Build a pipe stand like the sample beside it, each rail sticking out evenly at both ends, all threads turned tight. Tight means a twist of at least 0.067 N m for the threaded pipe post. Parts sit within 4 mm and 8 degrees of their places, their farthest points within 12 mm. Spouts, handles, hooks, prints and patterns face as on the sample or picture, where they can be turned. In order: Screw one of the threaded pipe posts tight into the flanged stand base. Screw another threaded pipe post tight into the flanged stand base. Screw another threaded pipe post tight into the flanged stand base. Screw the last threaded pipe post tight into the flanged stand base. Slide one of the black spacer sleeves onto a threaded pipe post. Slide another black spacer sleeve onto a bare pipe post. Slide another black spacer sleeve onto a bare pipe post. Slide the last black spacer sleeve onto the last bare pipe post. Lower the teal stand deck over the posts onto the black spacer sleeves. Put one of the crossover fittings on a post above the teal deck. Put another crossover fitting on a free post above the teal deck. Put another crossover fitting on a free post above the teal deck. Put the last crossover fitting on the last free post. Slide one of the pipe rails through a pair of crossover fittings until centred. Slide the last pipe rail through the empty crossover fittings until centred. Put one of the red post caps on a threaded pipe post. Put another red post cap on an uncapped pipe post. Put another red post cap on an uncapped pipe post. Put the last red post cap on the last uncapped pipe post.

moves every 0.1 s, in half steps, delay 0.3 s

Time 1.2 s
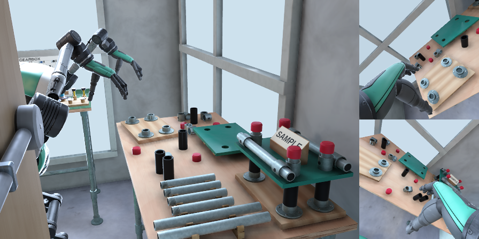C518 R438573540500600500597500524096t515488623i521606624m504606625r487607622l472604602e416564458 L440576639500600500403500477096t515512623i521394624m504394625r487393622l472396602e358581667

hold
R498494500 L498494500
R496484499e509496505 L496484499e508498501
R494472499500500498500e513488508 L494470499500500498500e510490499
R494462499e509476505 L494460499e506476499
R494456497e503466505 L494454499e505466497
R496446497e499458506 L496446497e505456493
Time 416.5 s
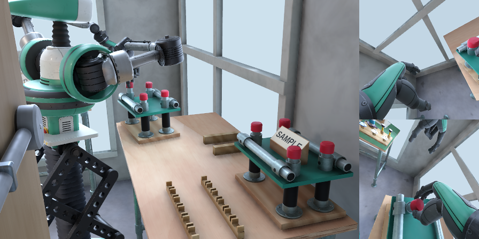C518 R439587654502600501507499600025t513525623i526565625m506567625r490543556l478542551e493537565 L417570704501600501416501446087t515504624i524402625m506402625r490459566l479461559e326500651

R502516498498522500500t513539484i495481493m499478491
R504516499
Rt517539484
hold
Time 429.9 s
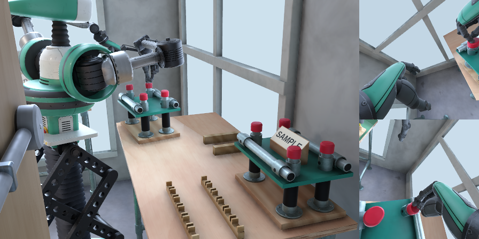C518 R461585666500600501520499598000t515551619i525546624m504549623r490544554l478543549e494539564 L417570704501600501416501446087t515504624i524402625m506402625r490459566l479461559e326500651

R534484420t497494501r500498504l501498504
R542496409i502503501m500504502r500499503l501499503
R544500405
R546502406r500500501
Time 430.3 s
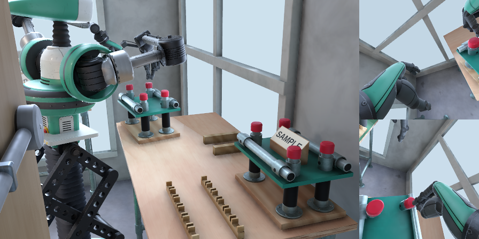C518 R464580660500600499520501598000t515549620i525548625m504549624r490543557l478541551e496536558 L417570704501600500416501446087t515504624i524402625m506402625r490459566l479461559e326500651

R544502405r500500501e517506397
R542502403i500501500l500500501
R542502407
R538510417
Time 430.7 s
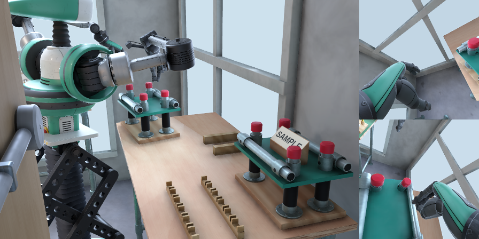C518 R473580640500600500520500598000t515548619i527550626m504549624r490542560l479540554e503538538 L418569704501600500416501446087t515504624i524402625m506402625r490459566l479461559e326500651

R529516440
R514528472
R503532494i501503501
R500528502t499499501m500499500
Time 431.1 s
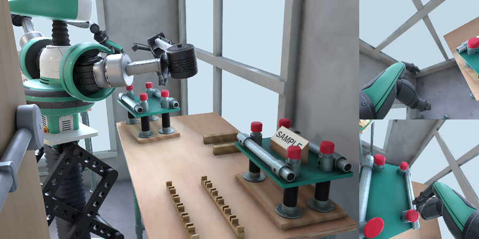C518 R482581621500600500520500598000t513545620i526548625m504552626r490542560l478540555e504541517 L417570704501600500416501446087t515504624i524402625m506402625r490459566l479461559e326500651

R502530502
R502538500i502504501
R502544500
R502546498i501504501m500501501
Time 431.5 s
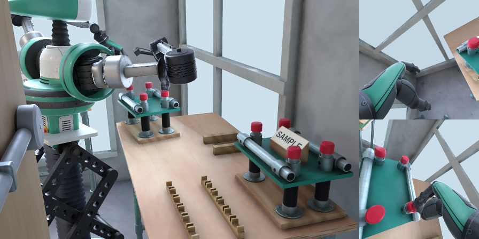C518 R483584618501600501520499598000t512544621i525546624m504551625r490542560l478540555e504543512 L417569704501600501416501446087t515504624i524402625m506402625r490459566l479461559e326500651

R503548496i502505502
Rt501514494i500499499m500496498
Rt504528486i497492496m500488494l501500499
Rt506535480i496488493m499485491r500500498l500501498
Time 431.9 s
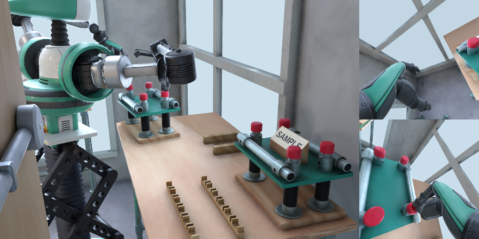C518 R483585619501600502520498598000t512543621i524545624m504550624r490542560l478540555e504544512 L417569704501600501416501446087t515504624i524402625m506402625r490459566l479461559e326499651

Rt505532481r500501497
Rt504531481i495489494m496486491l500501498
R505536493i498486492m496485491r500501498l500501498
R505520493t506531482i498486492r500501498e500496498
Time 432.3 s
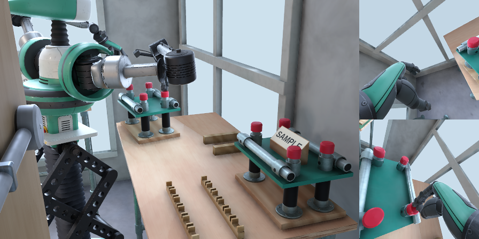C518 R483585619501600502520498598000t515547620i523544623m508550623r490542559l478541554e504544513 L417570704501600501416501446087t515504624i524402625m506402625r490459566l479461559e326500651

R501500490495498503500t506530482
R498478488496494501500t505524487i499490495m497487493r499501498l500501498
R488466486498486500500t504515492i500494498m498490496r499501498
R472472486500476500500t503507496i502497500m496494498r499501498l500501498
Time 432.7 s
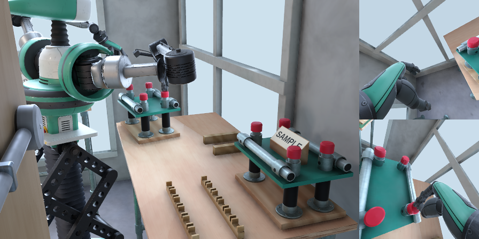C518 R483585619501600501520499598000t513549620i521545623m507551624r490543557l478542552e504543513 L417570704501600501416501446087t515504624i524402625m506402625r490459566l479461559e326500651

R462486482500468500500t504498500i506501501m495496498r500501498l500501498
R460496482500462500500t502493501i502504501m499499499r500500499l500500499
R462500482500460500500i502505502m501500500r500499502l501498502
R462502482500460502500t501495501r500498504l501498504
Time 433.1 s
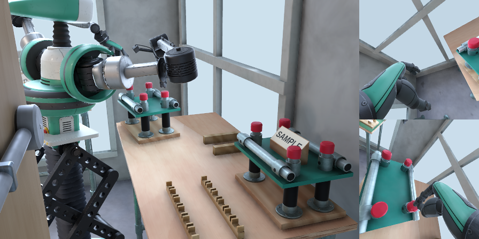C518 R481581616500600499510501600000t513550620i523546624m506555627r489544555l478543550e503542511 L418569704501600501416501446087t515504624i524402625m506402625r490459566l479461559e326501651

R460500482500462502500r500498505l501498504
R458500482500462500500l501499503
R460500482500462500500r500500502l501499502e500498500
R462504482500462502500t502513495i498494498m500492496r500500502l501499502
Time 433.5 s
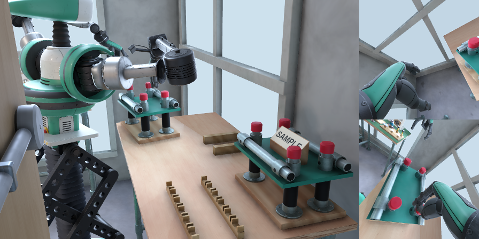C518 R471580611500600499478501597000t513545620i525548625m505554626r490542557l478541551e503544509 L417570704501600501416501446087t515504624i524402625m506402625r490459566l479461559e326500651

R470512485500470502500t504526486i496487495m499485491r500500501l501500501
R481526491500482500500t506533480i495484492m499482488r500500498l500501499
R492532497t504523486i496490495m497486491l500501498
R498530500500498500500t502515491i498495498m495491495r500501497
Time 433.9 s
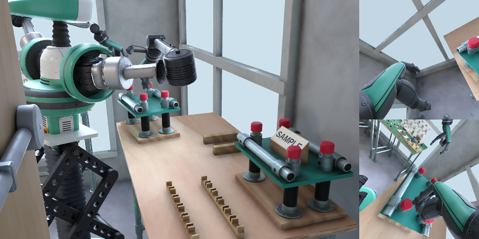C518 R463581608500600500452500588000t514546620i526548625m505552625r490542560l479540554e503544509 L417570704501600501416501446087t515504624i524402625m506402625r490459566l479461559e326500651

R498526500t503506495i502498499m496494497r500501497l500501498
R500532500t500498499i501504501m496499501l500501498
R502538500t501493501i503507502m500503502r500501498l500501498
R502542500m500504503r499500500l501500500
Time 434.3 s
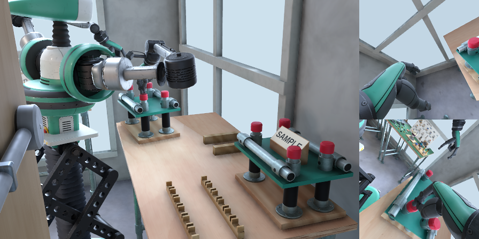C518 R461585607500600501447500585000t515549619i525545624m508552624r490542558l478541553e503546509 L417570704501600501416501446087t515504624i524402625m506402625r490459566l479461559e326500651

R504544499t501496501r500499502l501499502
R504544499i505510504m500505504r500499503l501499503
R504544499494500501500r500499503
Rm500506504l500499502
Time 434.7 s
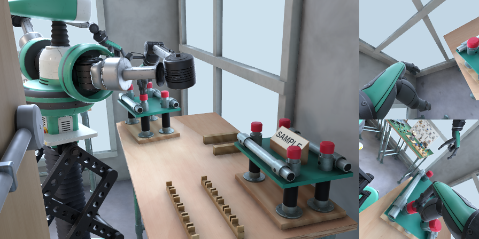C518 R460586608501600502447498585000t513544619i523542623m505549623r490543556l478542551e503547509 L417569703501600501416501446087t515504624i524402625m506402625r490459566l479461559e326500651

R506502503500500500500t501497500i506511504r500500502
Rr500500501 L506502503
hold
Rt500500501i501503501m500502501
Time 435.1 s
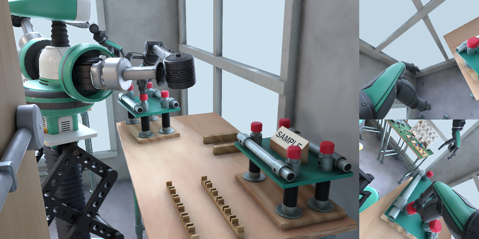C518 R460586608500600502447499585000t513543619i523541622m505549623r490542559l478541554e503547509 L417569704501600501416501446087t515504624i524402625m506402625r490459566l479461559e326500651

Rt500502502i500502501m500501501
R502506500t502510499i498497499m500497498r500500501l501500501
R505492495496502499500t504524491i496490496m500489494r500499500l501500500
R512480488494506499500t505528487i495488494m500486491r500500499
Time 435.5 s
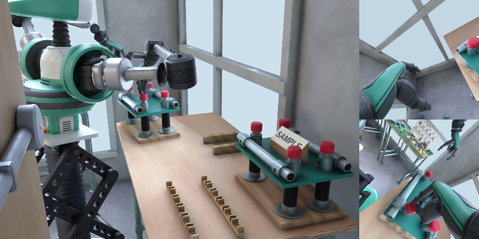C518 R461585608500600502447498585000t513540619i527549625m505553625r490542560l478540554e503547509 L417570704501600501416501446087t515504624i524402625m506402625r490459566l479461559e326500651

R535472479496518499500t502510496i497498499m501497497r500500501l500500501
R557476470498528500500t499478504i501520503m501520502r500499503
R570484464498536500500t497459505i501536503m500530503r500499505
R576488463498538500500t498458505i502532503m500534503r500499505l500500502
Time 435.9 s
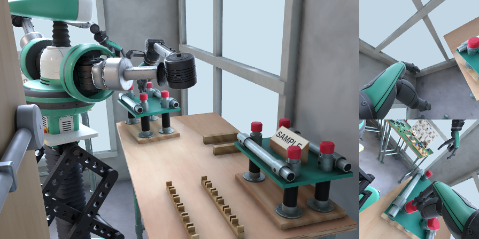C518 R463582607500600500450500586000t516552618i526546624m506550624r490541560l479540554e503546507 L417570704500600500416501446087t515504624i524402625m506402625r490459566l479461559e326500651

R580488463500538500500t499471502i499522500m500521501r500500502
R580490463500538500500i498509498r500500502l500500502
R578490463500540500500i497504498m500502499l500500502
R578490463498540500500t500499500
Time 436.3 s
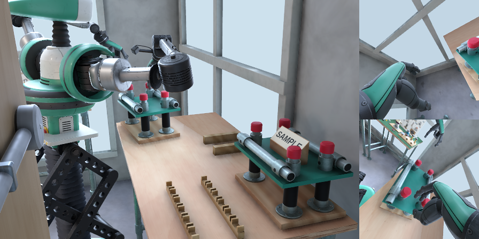C518 R476579600500600499470501596041t514520623i528577628m506577627r490540565l478540556e499546497 L417570704501600501416501446087t515504624i524402625m506402625r490459566l479461559e326500651

R578488463498540498500
R578490463500538498500t501501501i499500500
R578490463500538500500i499499500m500499500l501499501
R578490465500538500500i499499499
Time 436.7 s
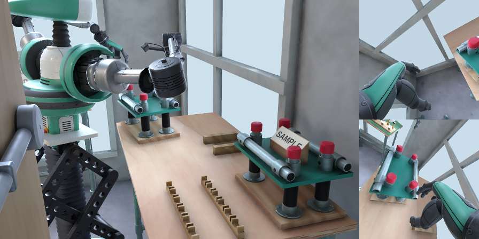C518 R492577592499600499499501600062t514508623i525585626m506585626r490540566l478540559e494547486 L417570704501600500416501446087t515504624i524402625m506402625r490459566l479461559e326500651

R580488465498540498500
R578490463498540498500
R578490463500538500500
R576490465500538500500
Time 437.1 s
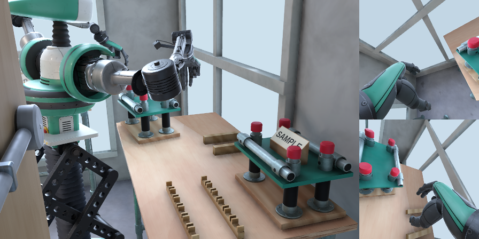C518 R509575585499600499527501596061t515509624i524585626m506585626r490540567l479539560e490547481 L417570704501600501416501446087t515504624i524402625m506402625r490459566l479461559e326500651

R565490469500532498500
R550492477498526498500
R528496488
R508498497500504500500
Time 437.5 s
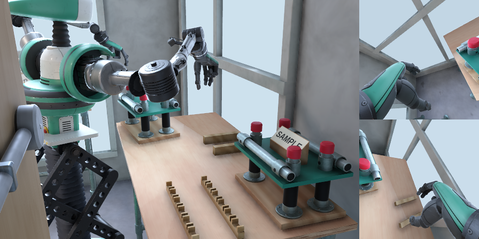C518 R526573577499600499554502584060t515509624i524584625m506585626r490540567l479539560e488547479 L417570704501600501416501446087t515504624i524402625m506402625r490459566l479461559e326500651

hold
hold
hold
hold
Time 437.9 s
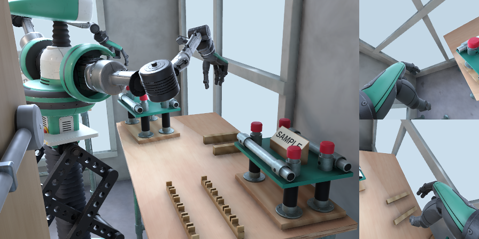C518 R533572574499600499563502578060t515509624i524584625m506585626r490540567l479539560e489547479 L417570704501600501416501446087t515504624i524402625m506402625r490459566l479461559e326500651

hold
R500500500
hold
hold
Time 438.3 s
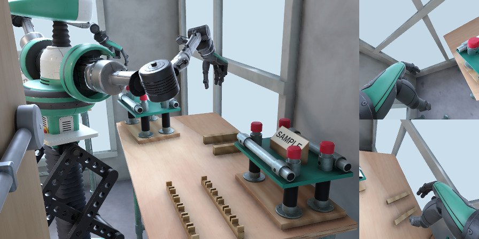C518 R533572574499600499563501578060t515509624i524584625m506585626r490540567l479539560e489547479 L417570704501600501416501446087t515504624i524402625m506402625r490459566l479461559e326500651

hold
hold
hold
hold
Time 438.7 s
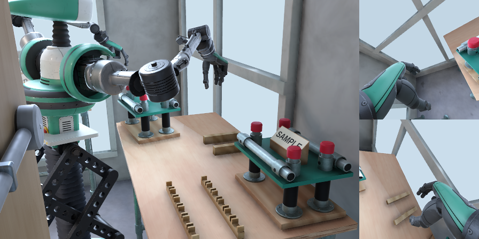C518 R533572574499600499563501578060t515509624i524584625m506585626r490540567l479539560e489547479 L417570704501600501416501446087t515504624i524402625m506402625r490459566l479461559e326500651

done
